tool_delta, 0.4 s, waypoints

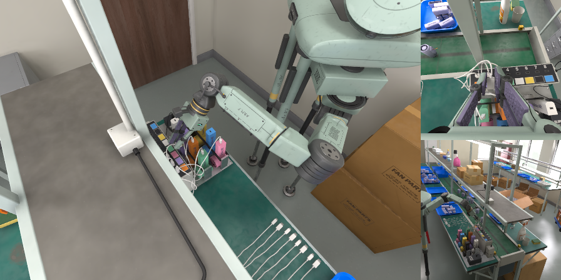R -116 636 437, -53 79 -31, -51 0 86, 15. Base. Camera 928, 0 82 57, 100 0 0

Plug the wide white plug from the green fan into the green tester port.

R529555592507514492485 B500500500
